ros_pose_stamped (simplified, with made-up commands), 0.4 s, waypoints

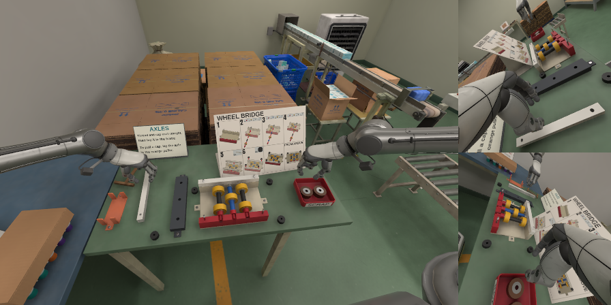R 500 -374 152, 0 0 -100, 56 83 0, 19, tips 15 26 134, 16 76 135, 7 47 80, -10 43 71. L 629 232 102, 1 0 -100, -12 99 0, 34, tips 14 -25 134, 25 -76 136, 7 -76 135, -11 -43 72. Base. Camera 136 -15 665, 71 -13 -69, -18 -98 0
right_pose: {position: {x: 0.4998, y: -0.3738, z: 0.1524}, orientation: {x: 0.290, y: 0.957, z: 0.001, w: 0.000}}
right_gripper: {position: 0.0189}
right_thumb: {thumb_x: 0.0146, thumb_y: 0.0263, thumb_z: 0.1339}
right_index: {index_x: 0.0164, index_y: 0.0755, index_z: 0.1353}
right_middle: {middle_x: 0.0069, middle_y: 0.0474, middle_z: 0.0798}
right_ring: {ring_x: -0.0105, ring_y: 0.0433, ring_z: 0.0714}
left_pose: {position: {x: 0.6292, y: 0.2320, z: 0.1023}, orientation: {x: -0.062, y: 0.998, z: -0.001, w: 0.005}}
left_gripper: {position: 0.0344}
left_thumb: {thumb_x: 0.0144, thumb_y: -0.0253, thumb_z: 0.1337}
left_index: {index_x: 0.0252, index_y: -0.0758, index_z: 0.1356}
left_middle: {middle_x: 0.0074, middle_y: -0.0760, middle_z: 0.1352}
left_ring: {ring_x: -0.0107, ring_y: -0.0431, ring_z: 0.0716}
base: {forward: 0.0000, left: 0.0000, turn_left: 0.000}

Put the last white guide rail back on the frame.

right_pose: {position: {x: 0.5004, y: -0.3736, z: 0.1519}, orientation: {x: 0.290, y: 0.957, z: 0.001, w: 0.000}}
right_gripper: {position: 0.0192}
right_thumb: {thumb_x: 0.0147, thumb_y: 0.0260, thumb_z: 0.1338}
right_index: {index_x: 0.0165, index_y: 0.0749, index_z: 0.1354}
right_middle: {middle_x: 0.0067, middle_y: 0.0477, middle_z: 0.0797}
right_ring: {ring_x: -0.0105, ring_y: 0.0433, ring_z: 0.0715}
left_pose: {position: {x: 0.6315, y: 0.2550, z: 0.0566}, orientation: {x: -0.014, y: 1.000, z: 0.000, w: 0.000}}
left_gripper: {position: 0.0348}
left_thumb: {thumb_x: 0.0148, thumb_y: -0.0253, thumb_z: 0.1338}
left_index: {index_x: 0.0252, index_y: -0.0754, index_z: 0.1356}
left_middle: {middle_x: 0.0074, middle_y: -0.0761, middle_z: 0.1352}
